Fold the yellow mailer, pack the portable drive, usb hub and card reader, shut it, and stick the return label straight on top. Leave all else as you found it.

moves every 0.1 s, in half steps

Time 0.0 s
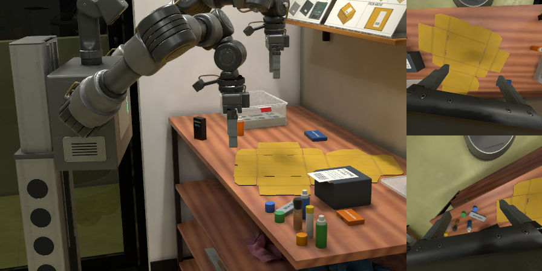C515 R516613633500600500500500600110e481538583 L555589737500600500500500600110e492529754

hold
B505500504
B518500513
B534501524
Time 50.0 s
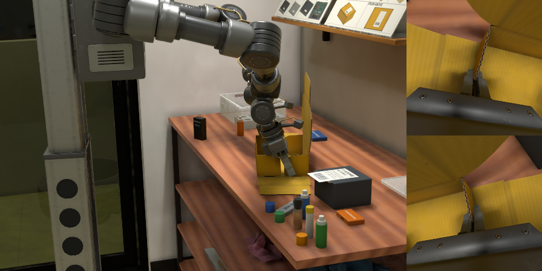C515 R563658695540592496491500400002e538555650 L562658751537593497493500400008e523552797

L509524500500500500500
hold
hold
L507506501
hold
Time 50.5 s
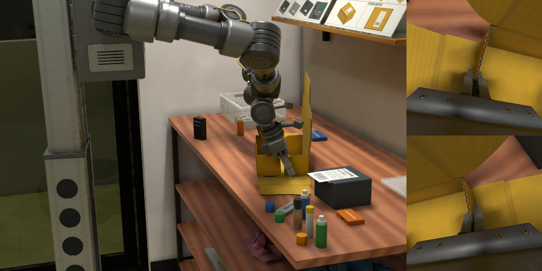C515 R563658695540592496491500400002e538555650 L562658751537593497493500400008e523552797

hold
hold
L504502498
hold
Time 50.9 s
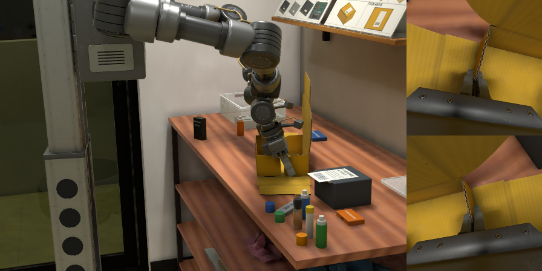C515 R563658695540592496491500400002e538554650 L562658751537593497493500400009e523552797

hold
hold
hold
L503504501501500502505
hold
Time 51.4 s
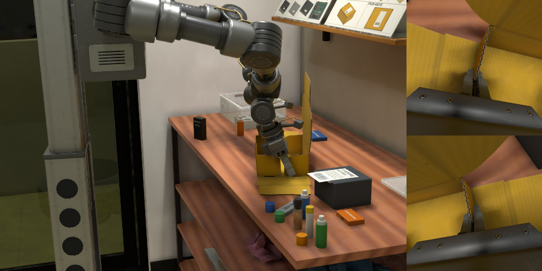C515 R563658695540592496491500400002e538554650 L562658751536593497493500400008e523552797

hold
hold
hold
hold
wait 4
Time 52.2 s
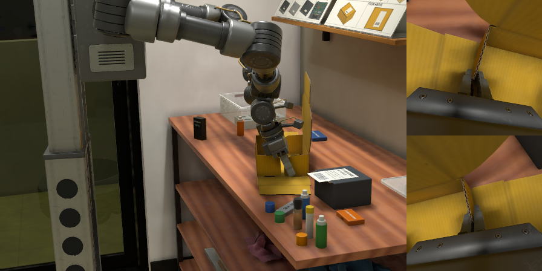C515 R563658695540592496491500400002e538554650 L562658751536593498493500400013e523552797

L506516499500500500494
L509528500
L509528500
hold
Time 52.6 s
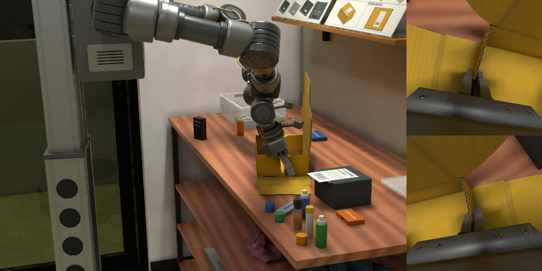C515 R563658695540592496491500400002e538555650 L562658751537593498493500400012e523553797

hold
L509528500
hold
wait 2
L509528500
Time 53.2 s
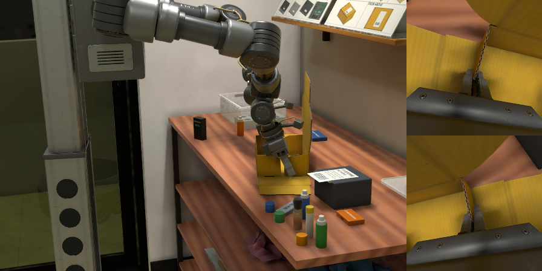C515 R563658695540592497491500400002e538555650 L562659751536593498493500400011e523553797

L509530500500500500510
L509532500500500500503
hold
hold
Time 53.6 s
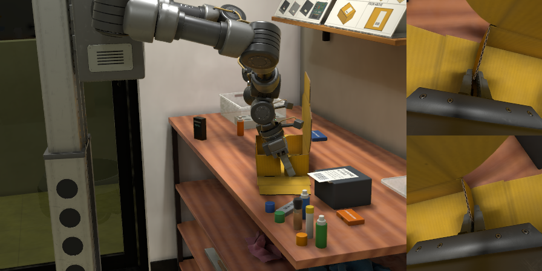C515 R563658695540592497491500400002e538555650 L562658751537593498493500400012e523553797

hold
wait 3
L509526500498500501518
L509514500
L504494500494500501500
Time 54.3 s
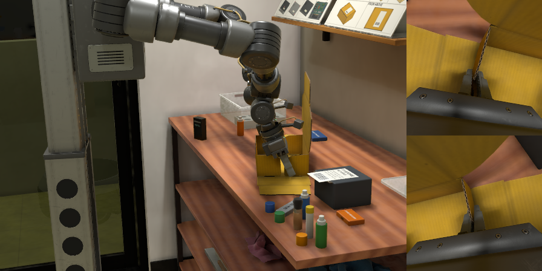C515 R563658695540592497491500400002e538555650 L562658751536593497493500400012e523553798

L501466502487500502500
L496430506481500502500
L493406514475500503491
L496412537473500504500e460438598
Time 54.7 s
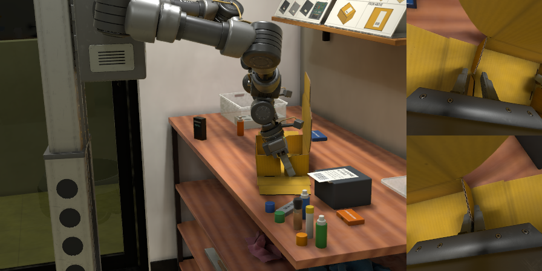C515 R563658695540592497491500400002e538554650 L561646752535592486493488401028e519545809

L503434563471500505483
L509464584471500505500
L512490596470502503495
L512514600473502504500
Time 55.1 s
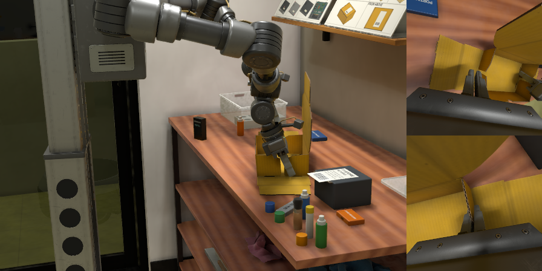C515 R563658695540592497492500400002e538554650 L561637768533589468493468405002e506539830

L514526600475500503495
L512540592475500503500
L512554585475500503500
L508570574475500503500
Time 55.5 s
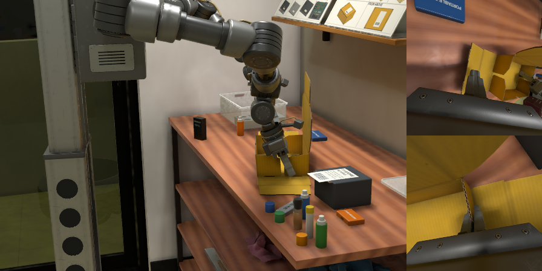C515 R563658695540592497492500400002e538554650 L563644787531582452493451413000e496547838

L507580557477500502500
L505578529
L504564503
L504538480
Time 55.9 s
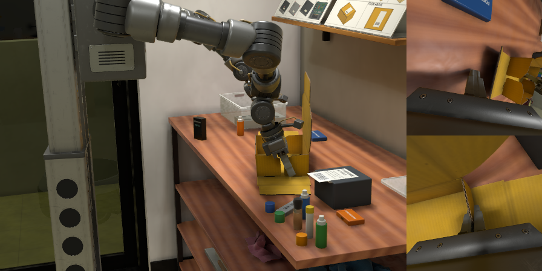C515 R563658695540592497492500400002e538554650 L564658795531577443494442419000e495559835

L501518469
L499518456499500503500e512504488
L498514444
R503522496 L500496440
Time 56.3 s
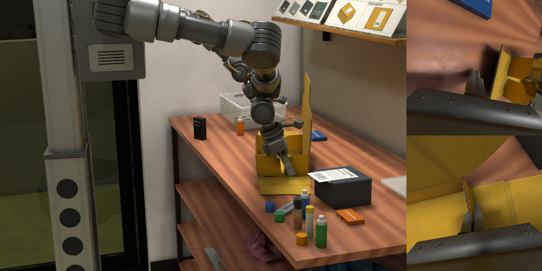C515 R563658695540592497492500400002e539555650 L563658792532577445495443418000e496558835

L503474445
L507450463
R502522495 L499440470
R502522495 L496440464
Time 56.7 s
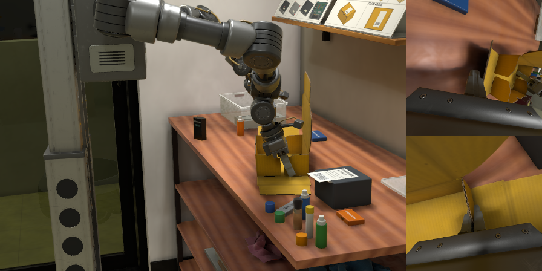C515 R563658695540592497492500400002e538554649 L563650783531577444494442418000e497553836

L498448454
L499458447
L500466445
L500480462
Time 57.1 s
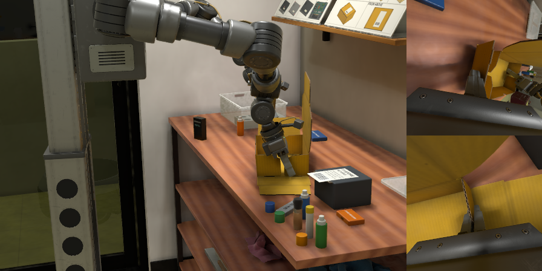C515 R563658695540592497492500400002e538554650 L562640773531577444494443418000e497548837

hold
hold
hold
hold
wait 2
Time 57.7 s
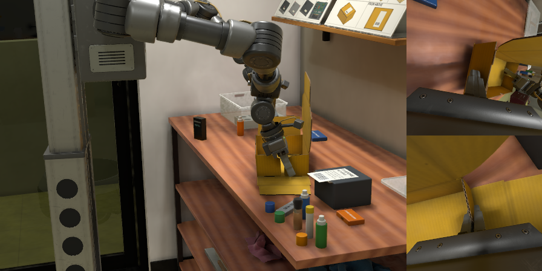C515 R563658695540592497492500400002e538554650 L562639771531577444494442418000e498548837

L502520514509502500500
L502538528516502501500
L501548526518500500500
L503546512515500499500
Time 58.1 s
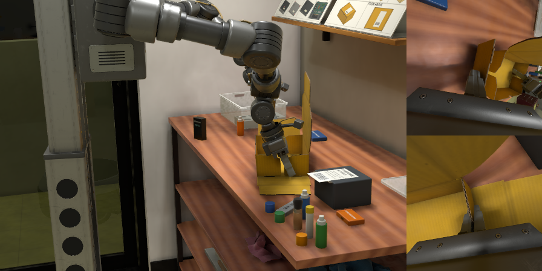C515 R563658695540592497492500400002e538554650 L562644775531581450494449414000e499548836

L503536492506500499500
L502524477494500501512
L501508469481500502500
L501496464475500503518e495516498
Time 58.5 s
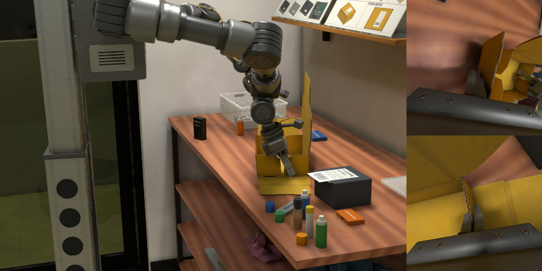C515 R563658695540592497492500400002e538554650 L561649772531580448494447415004e499553834

L498486454477500502500
L498484445486500502512
L498480444490502502500
L498476445492502502518
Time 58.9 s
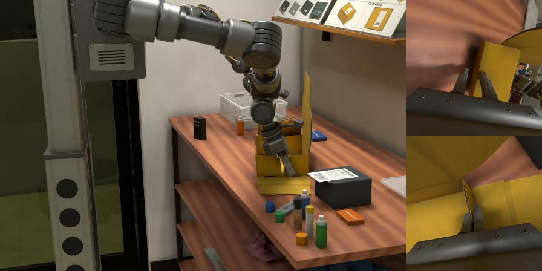C515 R563658695540592497492500400002e538554650 L561644764530573438494437423029e499553833

L497480448
L499480447498500501513
L500488449504500500500
L500498453513500500500
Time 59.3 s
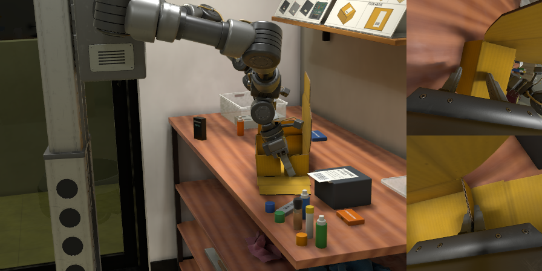C515 R563658695540592497492500400002e538554650 L560640754530572438494436423055e502553831

L501510460526500499500
L502516466539500497503e552474447
L504522471547502496500e564470425
L506526480551502496500
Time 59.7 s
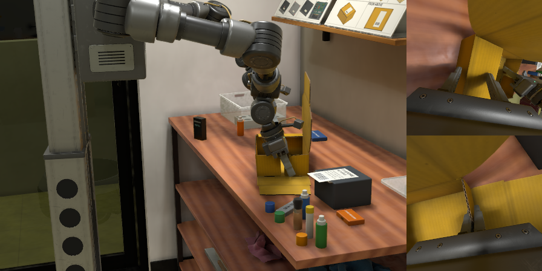C515 R563658695540592497492500400002e538554650 L560642747531584456493456411057e511549821

L506524490547500497500
L505524497543500497494
L506528499541500498500
L505530502540500501488
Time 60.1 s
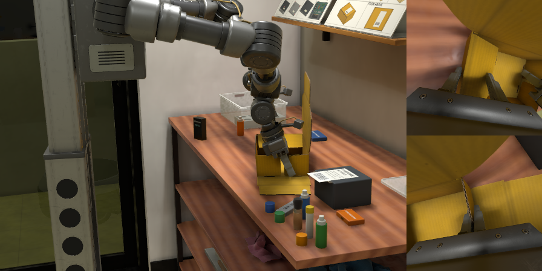C515 R563658695540592497492500400002e538554650 L560646746533593484493486401053e521545805

L505532502529500504500
L505538502516500506491
L504542505505500506500
L504544503501502506490
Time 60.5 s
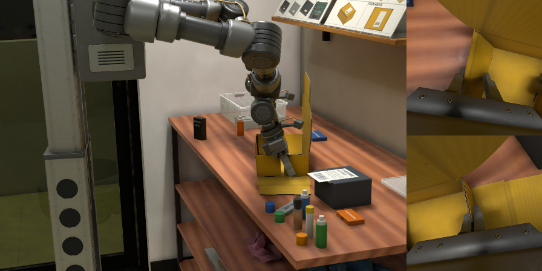C515 R563658695540592497492500400002e538554650 L560650747530595499493501400041e525546794

L504544505498502505492
L503542501498500505496
L503536501
L504522503499500503476
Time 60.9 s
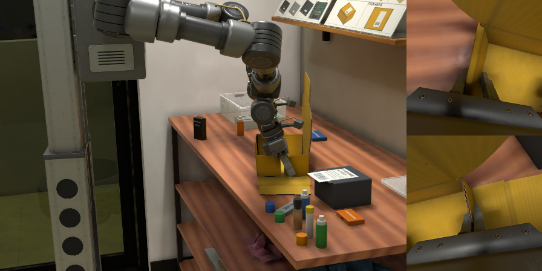C515 R563658695540592497492500400002e538554650 L560656748528596499493501400032e524550794

L505516506
L506516508
L506516513
L507516514
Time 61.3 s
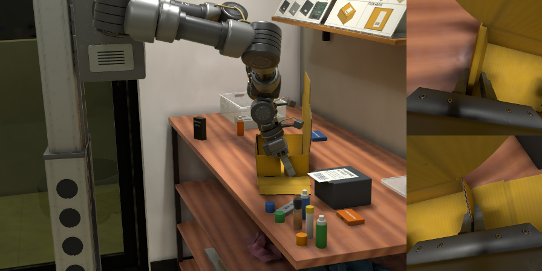C515 R563658695540592497492500400002e538555650 L560656749528596497493499400025e524550796

hold
hold
hold
hold
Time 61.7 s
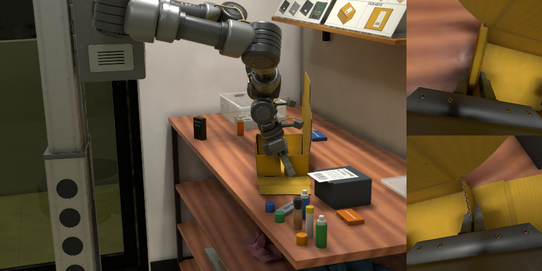C515 R563658695540592497492500400002e538555650 L560656749528596496493498400023e523550797

hold
L510518511505500496500
L514520511504500489500
L518524509504500485500
L520530510505498482500
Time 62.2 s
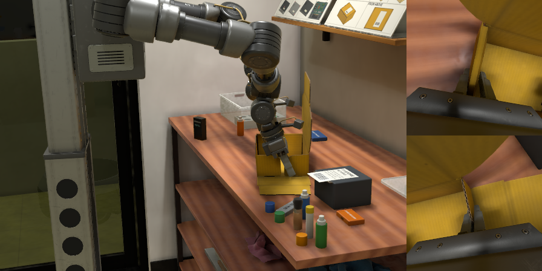C515 R563658695540592497492500400002e538555650 L560656749531595495492497400023e523550798

L520538510
L521544512506498490500
L520544510
hold
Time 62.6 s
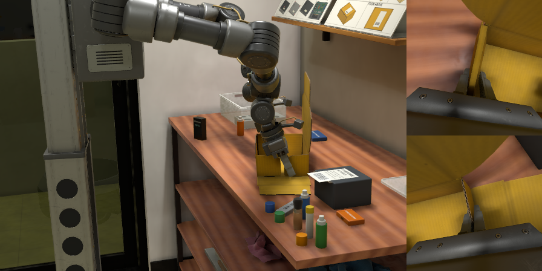C515 R563658695540592497492500400002e538555650 L560656749535593495492497400023e522551799

hold
L510508502499500503500 B500500500
R503522496
hold
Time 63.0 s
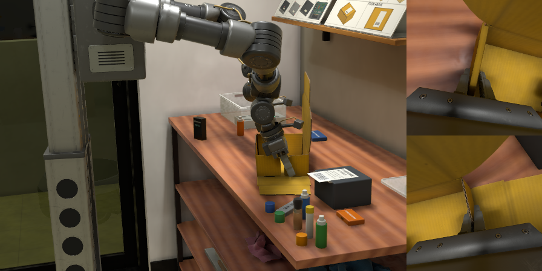C515 R563658695540592497492500400002e539554650 L561656750534594494492496400021e522551800

hold
L504502498500500500500
hold
hold
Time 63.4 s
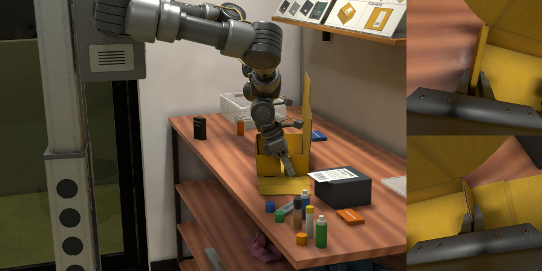C515 R563658695540592497492500400002e539554649 L561656750534594494492496400020e522551800

hold
hold
L504502498
hold
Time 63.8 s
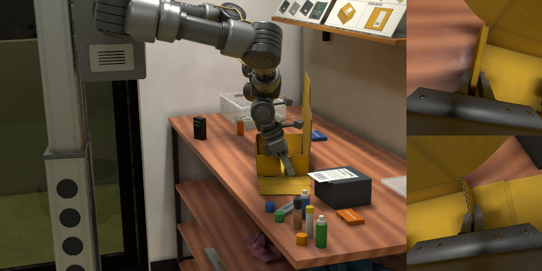C515 R563658695540592497492500400002e539554649 L561655750534594494492496400020e522551800

hold
hold
hold
hold
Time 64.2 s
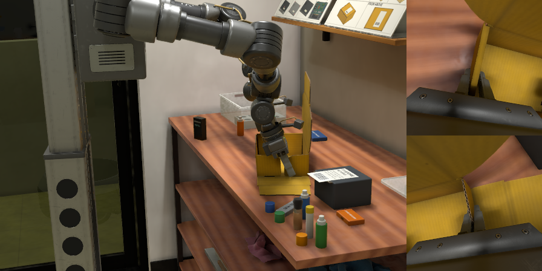C515 R563658695540592497492500400002e539554649 L561655750534594494492496400019e522551800

hold
L502504499500500500504
hold
hold
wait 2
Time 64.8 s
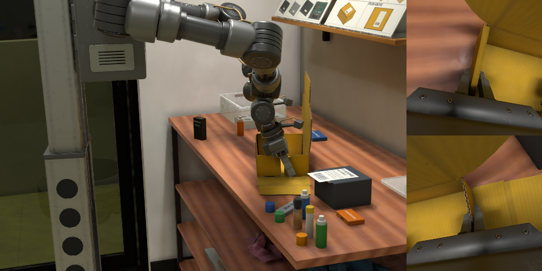C515 R563658695540592497492500400002e539554649 L561655750534594494492496400019e522551800

L510528502500500500490
L517548503
L518550505
hold
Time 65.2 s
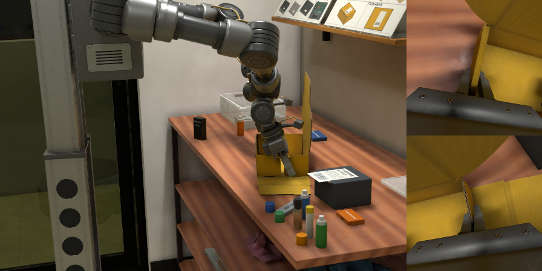C515 R563658694540592497492500400002e538555650 L561656750534594493492496400019e522552800

R501522497 L518550505
R512510501499500503500 L512510501499500503500 B500500500
hold
hold
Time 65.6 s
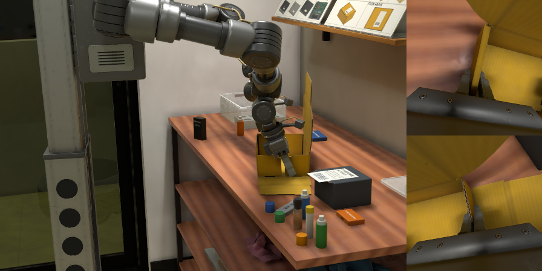C515 R564658695539592496491500400003e539554650 L561656750533594493492495400018e521551801

hold
hold
L506512499502500499505
hold
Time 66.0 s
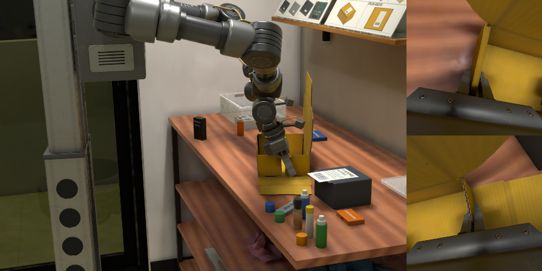C515 R564658695539592496491500400002e539554650 L561656750533594493492495400018e522551801

L506514499
L507514501500500500500
hold
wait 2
L506508504505500496490
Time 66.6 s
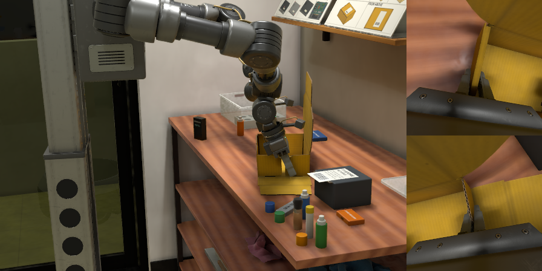C515 R564658695539592496491500400002e539554650 L561656750534594493492496400018e522551800

L507504506509500491500
L506502508509500491500
L507502510
hold
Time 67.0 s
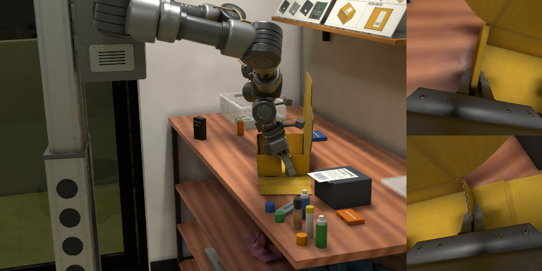C515 R564658695539592497491500400002e539554650 L561656750536593495492498400017e522551800

hold
L507504510
hold
hold
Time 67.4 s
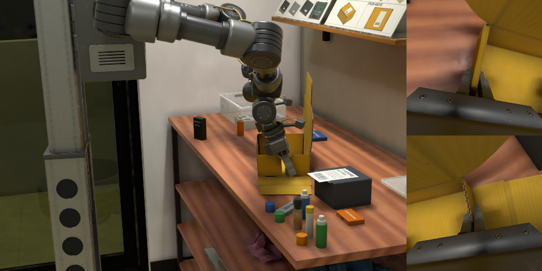C515 R564658695539592497491500400002e539554650 L561656750536593495492498400016e522551800

hold
hold
L507504510498500501500
L507504510492500506500
L505504511489500505500
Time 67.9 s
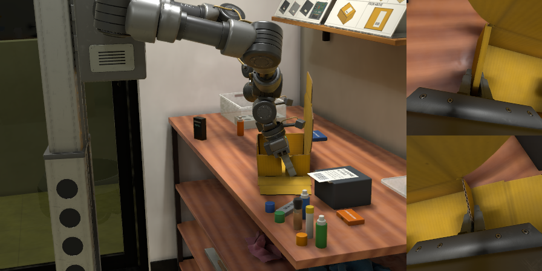C515 R564658695539592496491500400002e539554650 L562656751535593492492495400013e521551802

L504502509491498504494
L502502508493498503494
L502502508495500503494
hold
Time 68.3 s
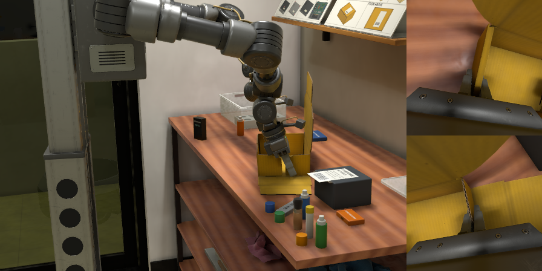C515 R564658695539592497492500400002e539554650 L562656751535593491492493401012e520552803

hold
L503502505493500503500
hold
hold
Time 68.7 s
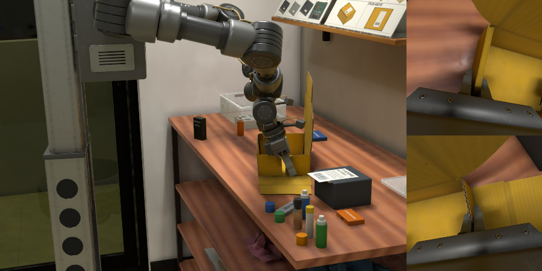C515 R564658695539592497492500400002e539554650 L562656751535593491492493401012e520552803

hold
L502502504503500501500
L504504503511500499500
L505504502511500499500
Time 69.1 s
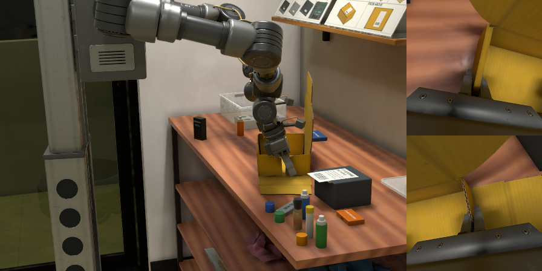C515 R564658695539592497492500400002e539554650 L562656751535593495492497400011e521551802

hold
hold
L505504502502498499510
L507504501502498499503
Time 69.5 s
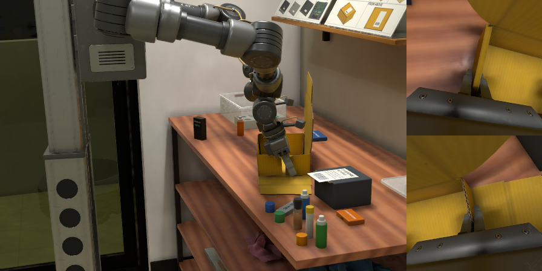C515 R564658695539592497492500400002e539554650 L562656752536593496492498400019e522551800

hold
L504504500502500499500
L503506501503500496500
L502510499
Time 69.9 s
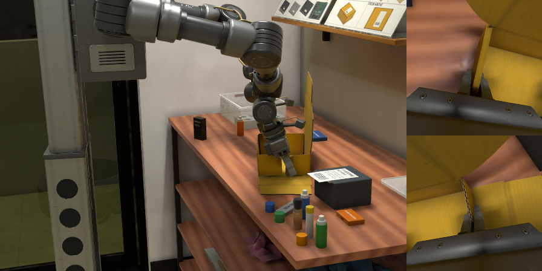C515 R564658695539592497492500400002e539554650 L563657751537593497492500400014e522552800

hold
hold
L503502501500500500494
hold
L503504501
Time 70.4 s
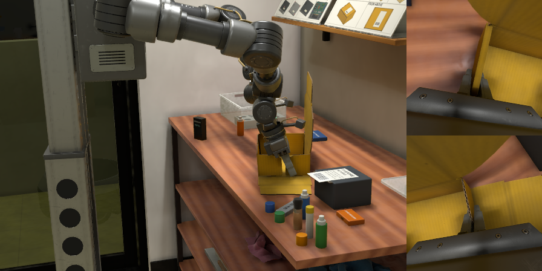C515 R564658695539592497492500400002e539554650 L563657751537593497492500400013e522552799

hold
hold
hold
L502504499500500500497
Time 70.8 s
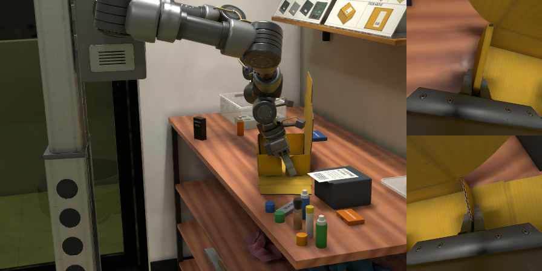C515 R564658695539592497492500400002e539554650 L563657751537593497492500400010e522553799

hold
L502506499
L502512499
L502518499
